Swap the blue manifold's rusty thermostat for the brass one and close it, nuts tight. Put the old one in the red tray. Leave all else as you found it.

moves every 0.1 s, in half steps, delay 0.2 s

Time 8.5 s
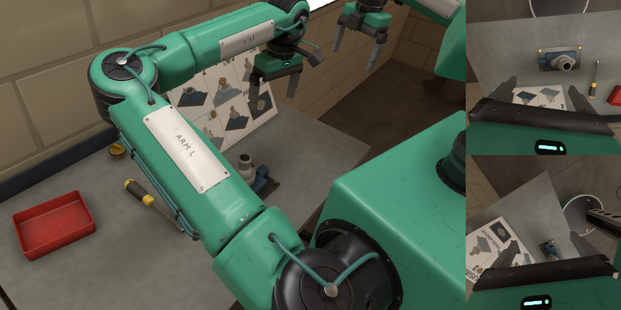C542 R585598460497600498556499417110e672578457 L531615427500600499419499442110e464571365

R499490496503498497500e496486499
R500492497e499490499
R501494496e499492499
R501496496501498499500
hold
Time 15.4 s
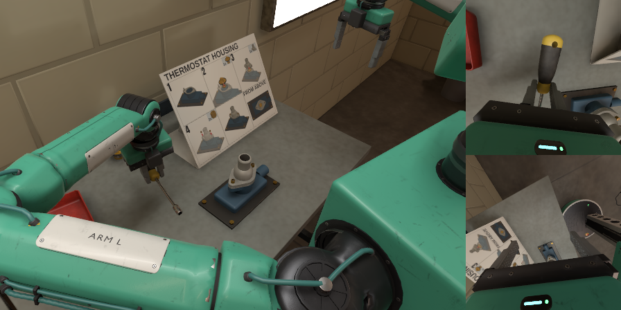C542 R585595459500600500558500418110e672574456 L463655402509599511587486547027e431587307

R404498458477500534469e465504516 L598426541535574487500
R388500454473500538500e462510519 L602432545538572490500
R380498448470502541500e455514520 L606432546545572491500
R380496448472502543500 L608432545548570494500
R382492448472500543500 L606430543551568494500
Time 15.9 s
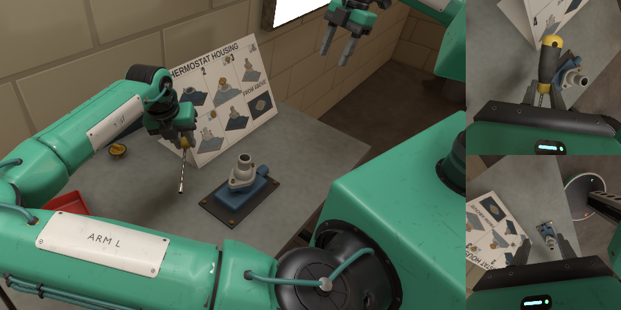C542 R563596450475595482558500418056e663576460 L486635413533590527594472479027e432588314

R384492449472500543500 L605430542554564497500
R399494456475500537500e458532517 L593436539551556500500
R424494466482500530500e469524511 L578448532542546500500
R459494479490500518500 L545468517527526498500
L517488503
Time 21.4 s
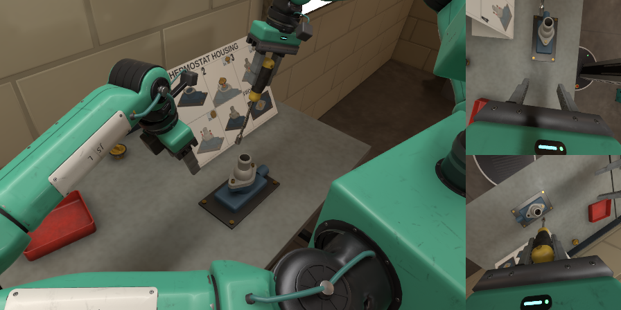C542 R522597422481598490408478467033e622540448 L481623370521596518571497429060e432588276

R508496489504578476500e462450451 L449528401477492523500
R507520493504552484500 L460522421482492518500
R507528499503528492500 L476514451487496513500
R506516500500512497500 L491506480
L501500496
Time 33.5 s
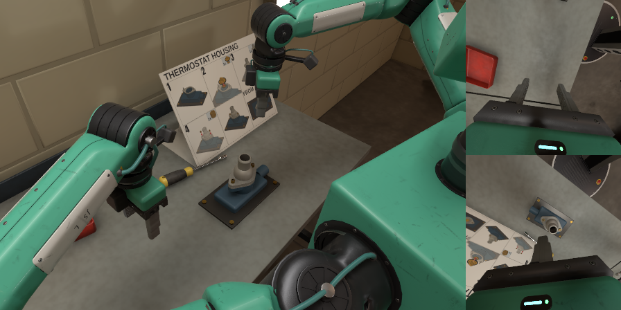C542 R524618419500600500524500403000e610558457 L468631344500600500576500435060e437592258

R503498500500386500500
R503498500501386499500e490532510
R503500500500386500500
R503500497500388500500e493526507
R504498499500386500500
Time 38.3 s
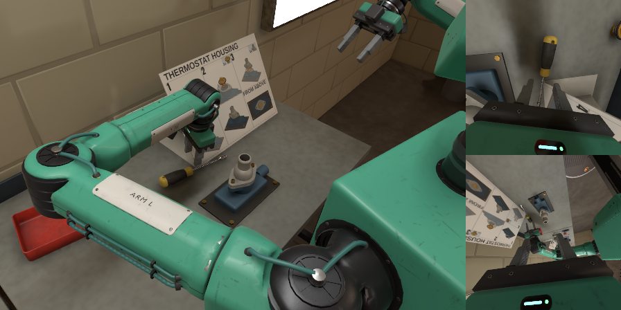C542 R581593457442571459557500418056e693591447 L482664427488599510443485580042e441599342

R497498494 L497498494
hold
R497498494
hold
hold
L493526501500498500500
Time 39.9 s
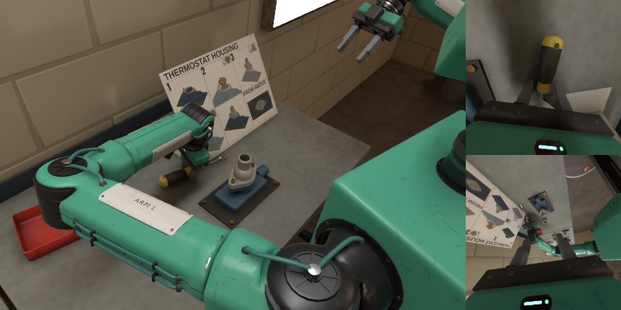C542 R580594456442571459557500418056e693590447 L478682428487599510441484579042e442607343

L500498497500500500472
hold
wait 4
L504458493
L511416489500504500500
L516386487501516499500
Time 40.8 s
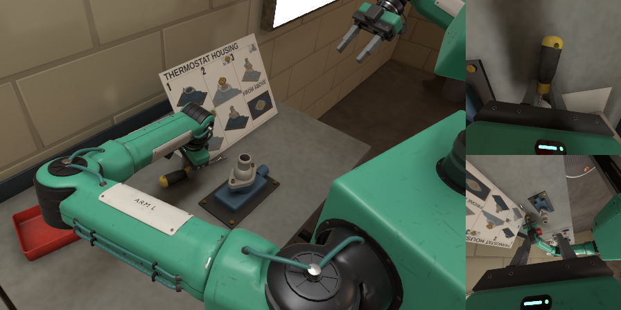C542 R580594457442571459557500418056e693590447 L478681428487599510441484579027e442606342

Re499500501 L518376487500530497500e491440486
L520374489501548496500e491438480
L524380493504562496500
L530398493508578494500
L534422497513588496500
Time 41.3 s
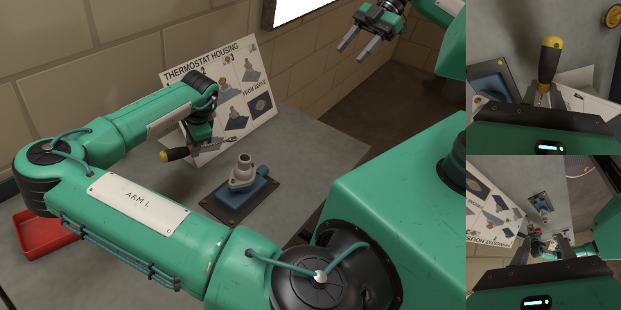C542 R581594456442571459557500418056e693591447 L483651426493599514465484592027e439591337

L537442497516592499500
L537452500517592500500
L538458498521592501500
R494498494 L537462497525592503500
R467498485 L537464497530592504500e494512489
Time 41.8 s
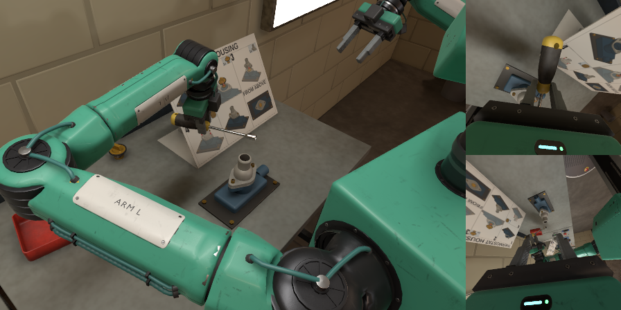C542 R580594456442571459558500418056e693591447 L492633426511596525542473587027e438591333

R438498472 L535464498531590506500
R411500462 L535466498535586507500
R397500457e427476543 L535472498540584508500
R390500455 L535472498544584510500
R391498454501500501500 L537474497547582513500
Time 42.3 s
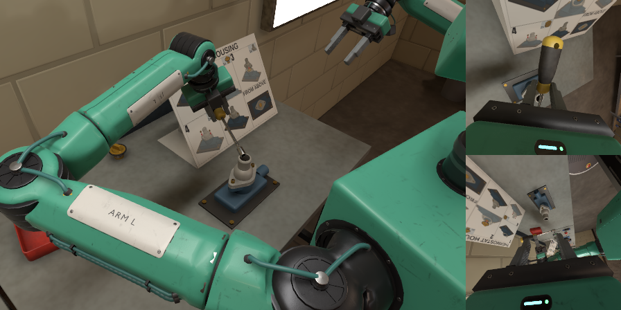C542 R566594451442571459558499418056e681587455 L502625426531589534590461518027e436595331

R392500455 L537474497550578513500
R394500457e404476531 L537476497554578514500
R411500462e417476521 L537478497554576514500
R429498469e432480514 L535480496551570514500
R463496483e460494509 L523486497534544508500
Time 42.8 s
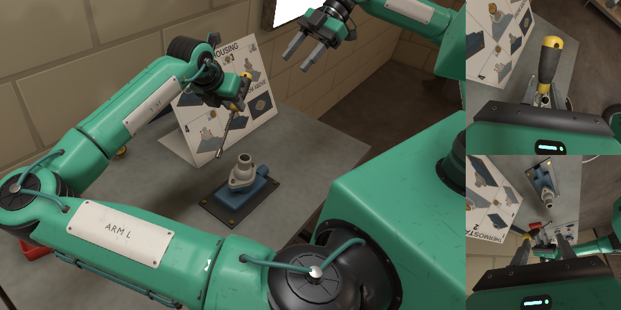C542 R538594439443571459558500419056e657581463 L512618426550576541577483438027e436604330

Re484502504
hold
L503498497
hold
hold
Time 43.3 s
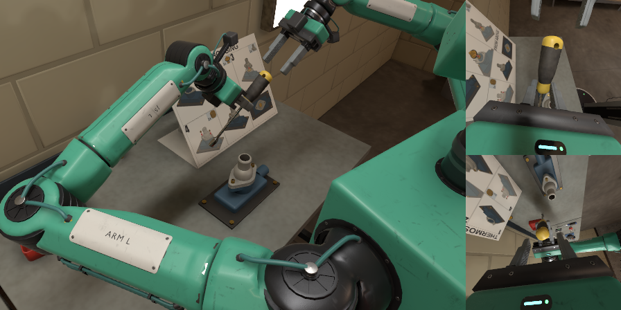C542 R531594436442571459558500418056e653580464 L516616426558571541558500418027e436607330

hold
R501500499
hold
R501498499
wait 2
R482518485
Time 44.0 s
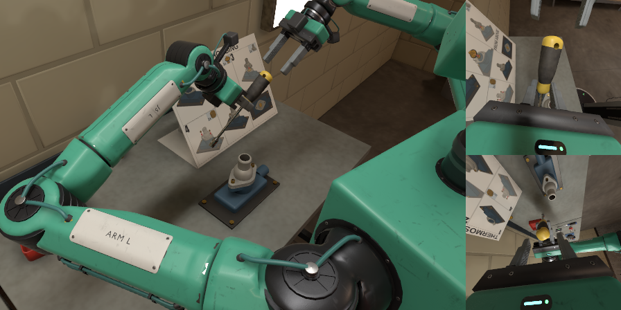C542 R531594437442571459558500418056e653580464 L516616426557571541558500419027e436607330

R462540473
R453552468e458506509
R457550469
R467538473
R477528480
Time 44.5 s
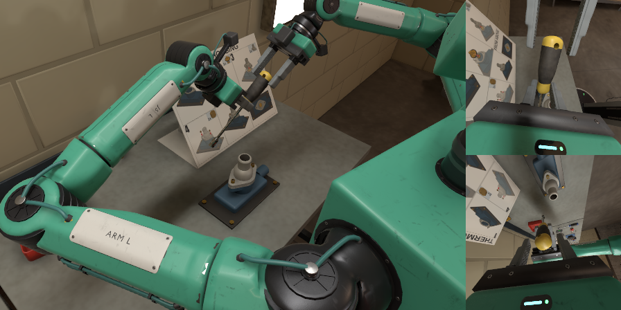C542 R522604431442571459558500418056e645581466 L516617426557571541558500419027e436607330

R487516487
hold
hold
R503498497500500500460
R503498497500500500460
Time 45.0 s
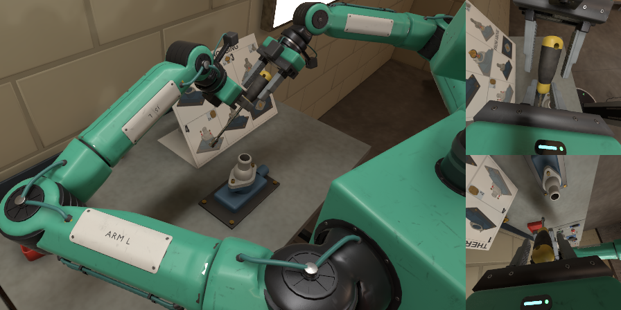C542 R519608429442571459558500418056e642583466 L516616426557571541558500419027e436607330

R501498499500500500460
R501498499500500500490
R501498499500500500490
R501498499500500500490
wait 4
L500498497500500500533
hold
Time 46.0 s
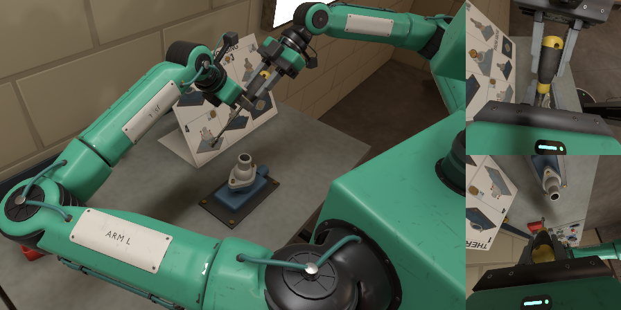C542 R519608429442571459558500418034e642583466 L516616426557571541558500419027e436607330

hold
hold
hold
hold
L491486492
L473464476
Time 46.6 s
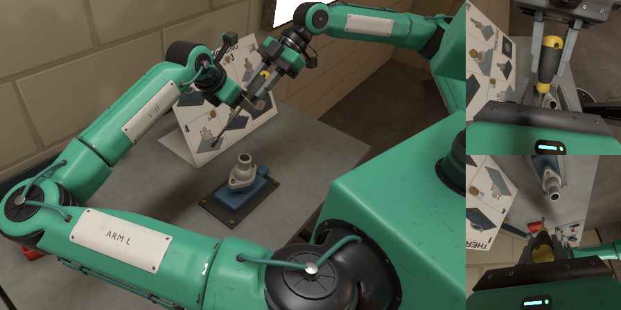C542 R519608429442571459558500418034e642583466 L516616426558571541558500419060e436607330

R499492490493514487500 L460452463499500501500
R494482480480542466500 L457458455496500504500
R491474472472564452500e460416483 L456480445494498509500
R491472472470572448500e455410478 L455502429490494513500
R491472472472574449500e453414473 L452520412483492517500
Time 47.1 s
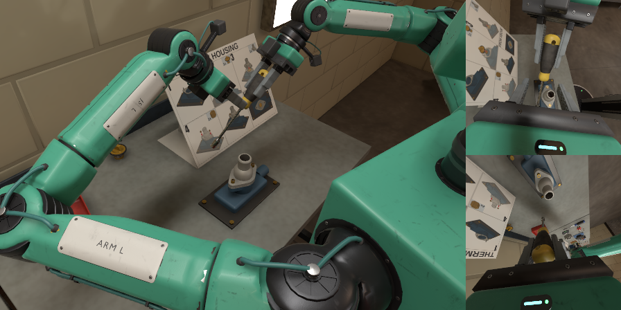C542 R518606426448578465532479408034e637573464 L506608417555573540559500419060e433603321

R493472473472578452500e453416468 L447530400479492521500
R494472472476582453500e452414461 L443534393477490526500
R496474473479582456500e452416455 L443536390477490526500
R494476472484584459500e450418448 L444536388476490524500
R491478472487586462500e447422442 L444536388476490524500
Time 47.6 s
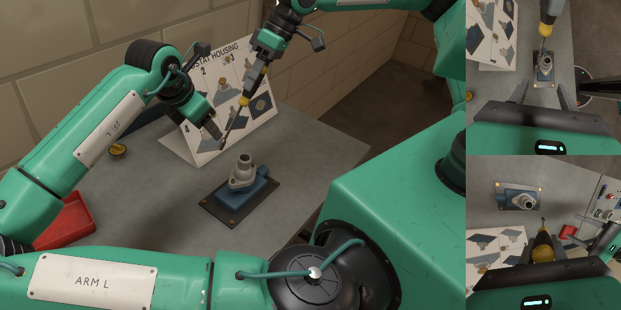C542 R516599418465591477452461421034e625549455 L492616391536588530566498425060e430599298

R491480469490588465500e446424435 L443536390477490526500
R493482467493588467500e446428429 L443536390477490526500
R493482467497588469500e445432422 L443534390475490526500
R493482467501590470500e443436418 L444532388475490526500
R493486470504588473500e443458432 L450528400479490524500
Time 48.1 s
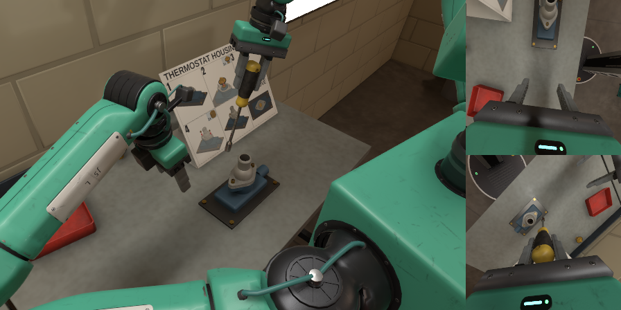C542 R513595410484598490402483487034e612528436 L477626361514598513573499432060e432597274

R494490472507582479500e446476449 L462522420483492517500
R496506479507564484500e456498476 L474514449489496511500
R500526489503538492500e467512499 L490506479494498506500
R503532497500516497500e479514507
R504518499 L504498501499500501500
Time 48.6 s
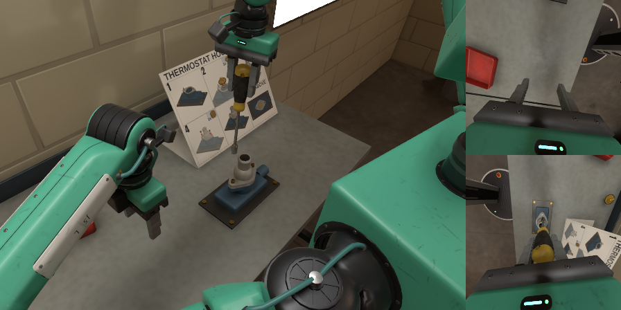C542 R511595404500600500412500547034e601523425 L468631343500600501577500436060e437597259

R503502497500500500500
hold
hold
hold
R504498501
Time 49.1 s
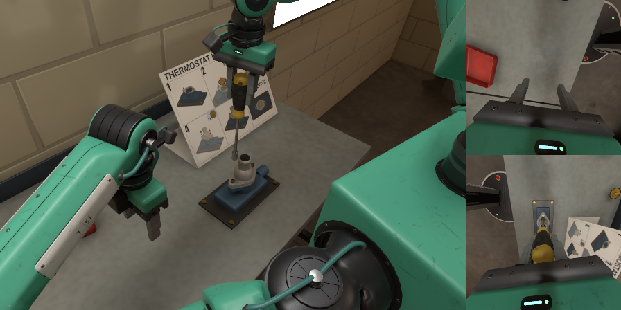C542 R511598403501600500413500549034e600523426 L468631343500600500577500436060e437597259

R506498503 L504498504
R506498503
L504498501
hold
hold
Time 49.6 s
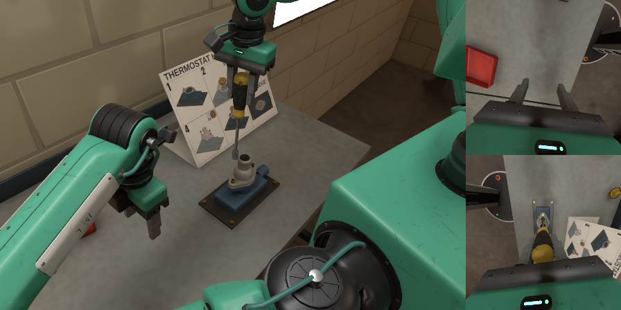C542 R511598404500600500413500549034e600523426 L468631344500600500577500436060e436597260

R504516499500506500500
R504536499500508500500
R504546499500506500500
R504542499
R506540500
R506536500
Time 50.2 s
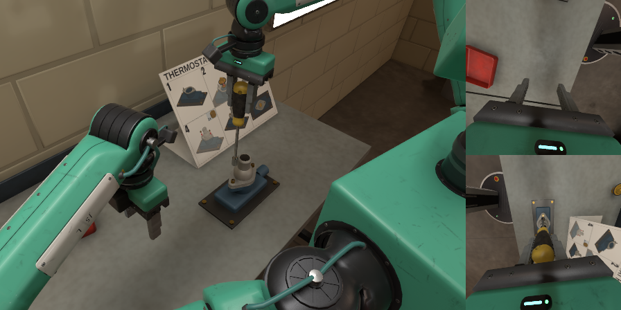C542 R511606404501600500415500553034e598525427 L468631344500600500577500436060e436597260

R503528500e487506499
R501520499e489504497
R503516497
R504518499
R504520501
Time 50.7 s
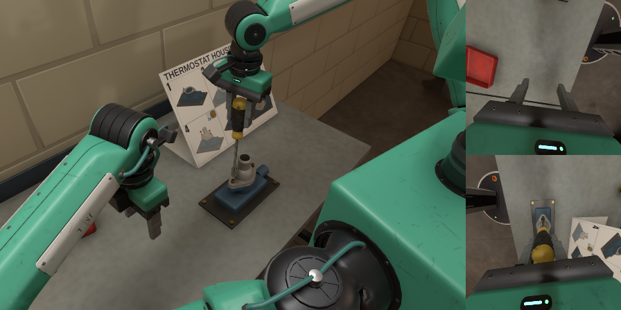C542 R511614404500600500415500553034e596527428 L468631344500600500577500436060e436597260

R503518500
R503510500
R504502499
hold
hold
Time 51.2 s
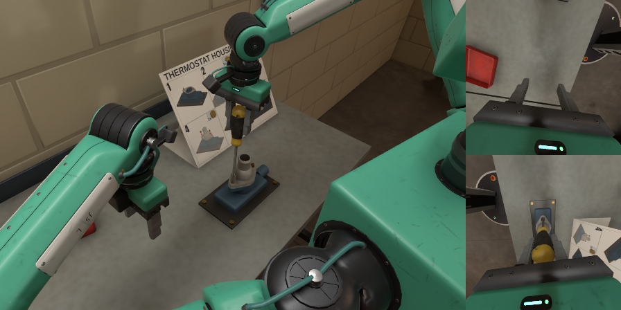C542 R511619404500600500415500553034e595528429 L468631344500600500577500436060e436597260

hold
hold
hold
R503498497
hold
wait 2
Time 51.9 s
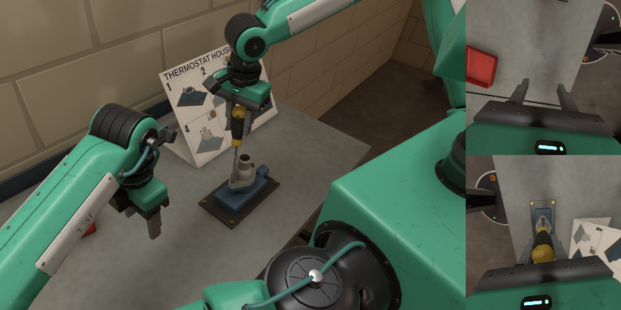C542 R511619404500600501415500553034e594528428 L468631344500600500577500436060e436597260

R504496499499456499500
R503496497499412499500e499536538
R506498497499394499500
R506500497497394497500e496546541
R506500497497394497500
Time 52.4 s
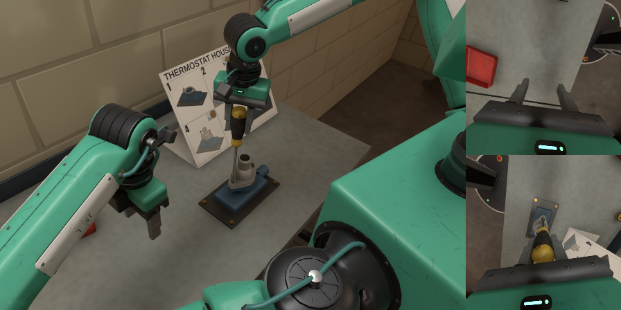C542 R511618404499600501400499505034e595534434 L468631344500600500577500436060e436597260

R504500496499394496500
R504498496499392496500e489544531
R506498497499392496500
R506498497499392499500e494540525
R506500497499394499500
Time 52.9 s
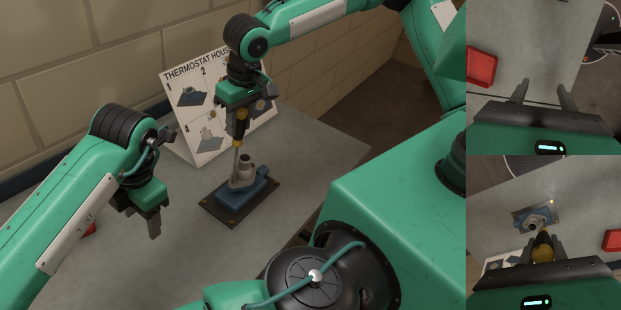C542 R511618403500600500441500419034e594545443 L468631344500600500577500436060e436597260

R503498497499392499500
R503498497499392499500e490540518
R503500497499394499500
R503500497499394499500e490538516
R503500497497392497500
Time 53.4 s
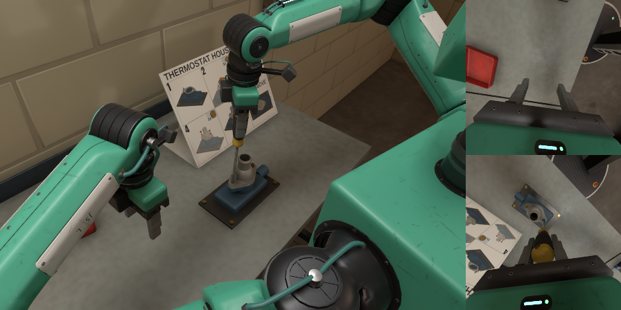C542 R511618403500600501534501406034e592555449 L468631344500600500577500436060e436597260

R504498499497392497500e492536514
R506498497497394497500
R506498497497394497500e493532510
R506498497497392497500
R506498497497392497500
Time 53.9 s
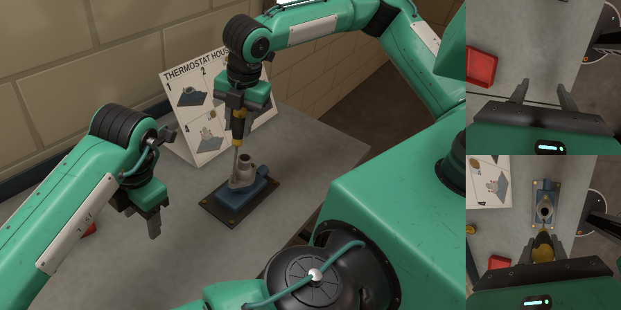C542 R511618403499600501597501477034e591563452 L468631344500600500577500436060e436597260

R506500497497392497500e490532507
R504500499499394496500
R504498499500394497500
R504498499499392499500e490530504
R504498499499392499500
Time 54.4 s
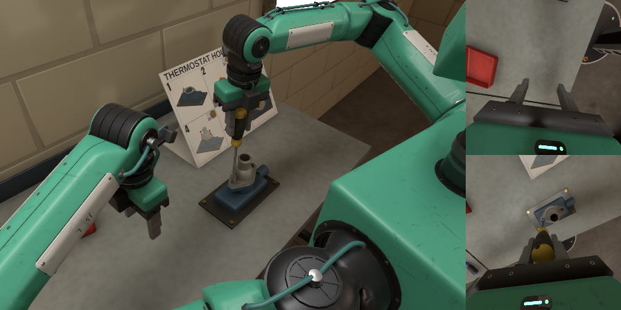C542 R511618403500600501572500569034e589572454 L468631344500600500577500436060e436597260

R504498499499392499500e490524501
R504498499499394499500
R504498499499400499500
R504498499499436499500e494512500
hold
